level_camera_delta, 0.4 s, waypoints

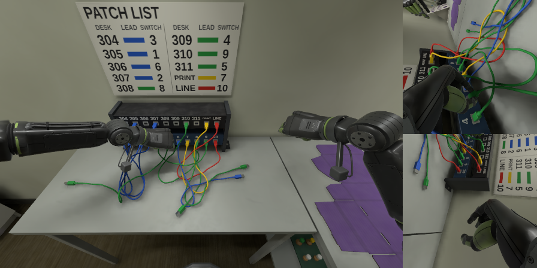R 309 343 387, 33 71 63, -89 0 46, 15, tips 15 26 124, 15 68 125, 6 43 75, -10 40 66, -21 39 60. L -143 462 441, 0 81 59, -100 0 0, 3, tips 14 -34 124, 16 -59 125, 7 -45 62, -10 -43 56, -22 -42 51. Base. Head 0 42. Camera 1350, 0 67 75, 100 0 0

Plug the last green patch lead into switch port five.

R500500499500500500501t500500500i500500500m500500500r500500500l500500499 L497452503516500500497t501493498i501507498m500500501r500501500l501501501 B500500500
